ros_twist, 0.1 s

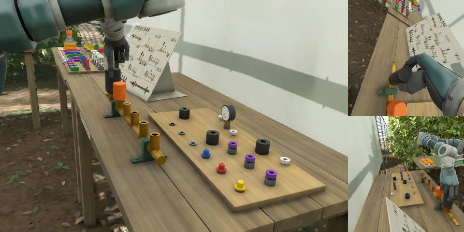R 431 179 146, -1 -1 -100, 44 90 -1, 47, tips 15 16 124, 24 78 125, 6 78 126, -10 41 66, -22 40 59. Base. Camera 94 -815 369, 48 81 -34, 87 -49 4

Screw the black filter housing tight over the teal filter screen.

twist: {linear: {x: 0.000, y: 0.000, z: 0.000}, angular: {x: 0.01, y: 0.00, z: -0.29}}
gripper: {position: 0.030}
thumb: {thumb_x: 0.009, thumb_y: 0.082, thumb_z: -0.010}
index: {index_x: -0.002, index_y: -0.037, index_z: 0.000}
middle: {middle_x: 0.000, middle_y: -0.039, middle_z: -0.011}
ring: {ring_x: 0.000, ring_y: 0.000, ring_z: 0.000}
little: {little_x: 0.000, little_y: 0.000, little_z: 0.000}
cmd_vel: {linear: {x: 0.000, y: 0.000}, angular: {z: 0.00}}
